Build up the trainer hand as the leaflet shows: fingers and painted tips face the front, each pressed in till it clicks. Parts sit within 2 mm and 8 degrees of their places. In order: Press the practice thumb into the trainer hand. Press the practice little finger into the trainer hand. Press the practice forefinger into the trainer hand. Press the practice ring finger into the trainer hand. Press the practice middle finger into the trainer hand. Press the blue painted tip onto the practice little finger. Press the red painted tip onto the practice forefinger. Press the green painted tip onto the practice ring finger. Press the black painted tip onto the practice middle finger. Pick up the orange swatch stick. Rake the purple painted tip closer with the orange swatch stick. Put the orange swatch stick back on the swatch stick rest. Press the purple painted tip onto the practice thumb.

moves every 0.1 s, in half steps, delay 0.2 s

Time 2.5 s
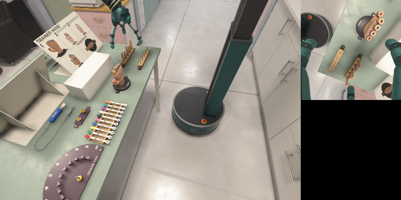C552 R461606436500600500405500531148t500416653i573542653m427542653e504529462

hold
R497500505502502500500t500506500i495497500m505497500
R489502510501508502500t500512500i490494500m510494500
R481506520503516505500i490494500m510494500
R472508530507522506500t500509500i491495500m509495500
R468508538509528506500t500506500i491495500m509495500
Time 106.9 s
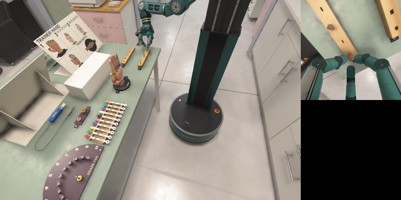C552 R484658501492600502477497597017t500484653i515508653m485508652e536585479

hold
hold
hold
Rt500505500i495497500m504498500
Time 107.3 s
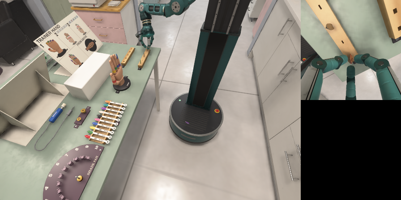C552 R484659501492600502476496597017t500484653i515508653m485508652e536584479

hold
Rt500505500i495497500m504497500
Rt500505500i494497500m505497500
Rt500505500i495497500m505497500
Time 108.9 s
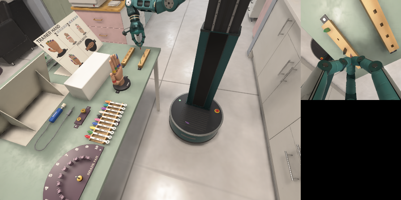C552 R472644482507600498488503599000t500493652i507504653m494504652e525577473

R468464411
R467462413500500502500
R470460411500498504500
R476458409500496506500
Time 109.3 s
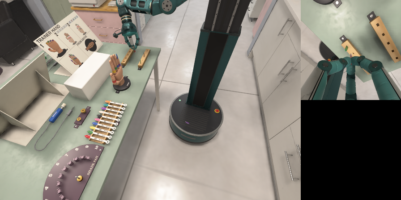C552 R464636463510599497491504600000t500493652i507504653m494504652e520576464

R478456411502494508500
R479454413502494508500
R479452413502494508500
R477452413502494508500
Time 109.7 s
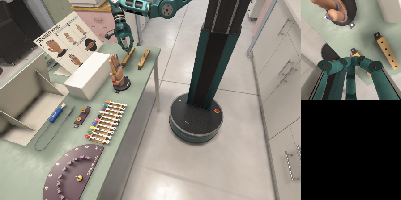C552 R458626443505600499487502599000t500493652i507504653m494504652e518576453

R475452413502492510500
R471454417502492510500
R467458423502492510500
R463462436502492508500
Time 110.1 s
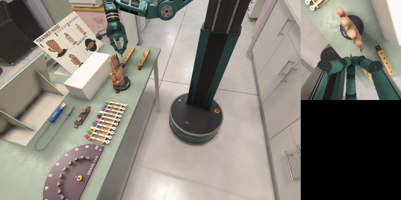C552 R451615422497600501481498598000t500493652i507504653m494504652e514572440

R460472454502494506500
R463482471t501511494i484489489m514493491
R471488485500498504500i484489489m514493491
R480492493t501513493i482488487m516492489
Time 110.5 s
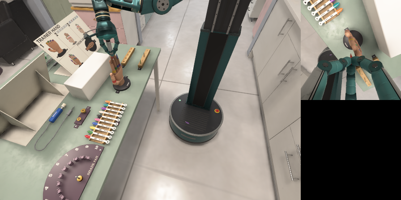C552 R444609411493600503477496597000t500493652i507504653m494504652e509563434

Rt501510495i485490490m513494492
Ri485489490m513494492
Ri485489489
Ri485489489
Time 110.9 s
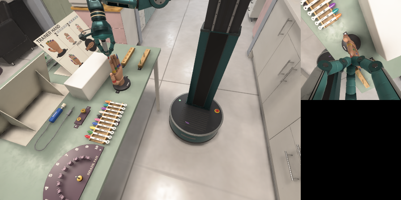C552 R440607410492600502477496597000t500493652i507504653m494504652e506556433

Ri485489489m513494492
Rt501511494i485489489
Rt501511494i485489489
R504500502t501510494i485489489
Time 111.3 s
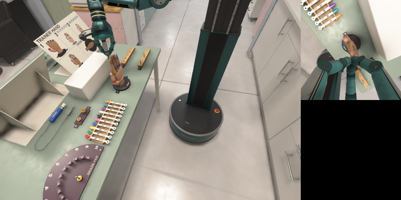C552 R440608410492600502477496597000t500493652i507504653m494504652e506557433

R512502502t501510494i485489489m513494491
R514504503t501510494i485489489m513494491
R508510502t501510495i485489490m513494492
R502516502t501510495i485489490m513494492
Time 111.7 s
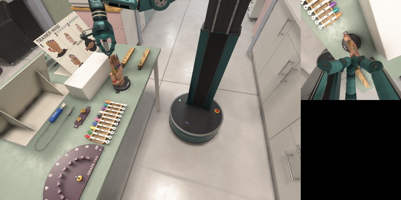C552 R442608410492600502477496597000t500493652i507504653m494504652e507559433

R500520500t501510494i485489489m513494492
R498518500t501510494i485489489m513494492
R498514500t501510494i485489489m513494492
R498510500t501510495i485489489m513494492
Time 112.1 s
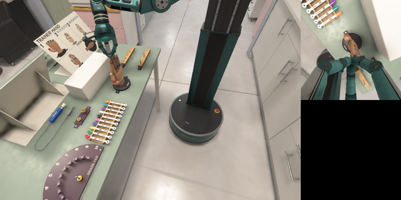C552 R442611411492600502477496597000t500493652i507504653m494504652e508561433

R500508500t501510495i485489489m513494492
R500506500t501510495i485489489m513494492
R500508500t501510494i485489489m513494492
R500508500500500502500t501510494i485489489m513494492
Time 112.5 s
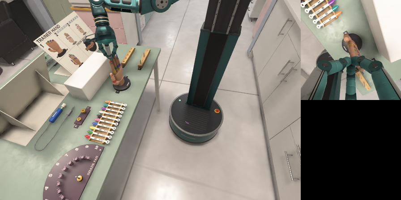C552 R442614411492600502477496597000t500493652i507504653m494504652e508561433

R500510500502500506500t501512494i483488488m515493491
R498512500504500510500t501513493i481486486m517492489
R500516500504500512500t501515492i479485484m519491487
R500518500504500512500t501514491i479485484m518491487
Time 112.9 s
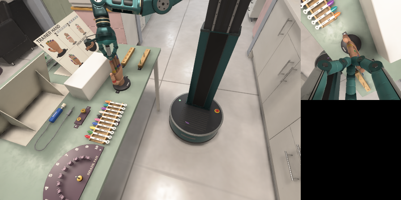C552 R442614411488599503477494597000t500493652i507504653m494504652e509563433

R502520500506500510500t501514492i480485484m518491488
R500520500504500508500t501514492i479485484m518491488
R498514500t501514492i479485484m518492488
Rt501514492i479485484m518492488
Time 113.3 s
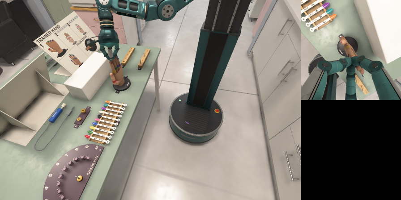C552 R442616411479598506478489597000t500494651i507504653m494503651e513570433

Rt501514492i479485484m518492488
Rt501514492i479485484m518492488
Rt501514492i479485484m518492488
R498508500t501514492i479485484m518492488
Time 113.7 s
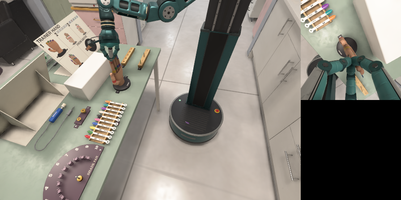C552 R442616411478597506478489597000t500494651i507504653m494503651e514572433

R498502500t501514492i479485484m518492488
R498498500t501514492i479485483m518492488
R498496502t501514492i479485483m518492488
R498496502t501513493i480486485m516493490
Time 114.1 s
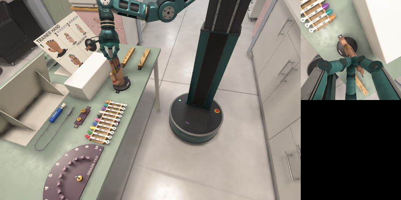C552 R442616410479597506478489597000t500494651i507504653m494503651e514571433

Rt501509496i484488489m511496494
Rt501511494i482487487m514495492
Rt501513493i480485484m516493490
Rt502514492i478484482m518492488
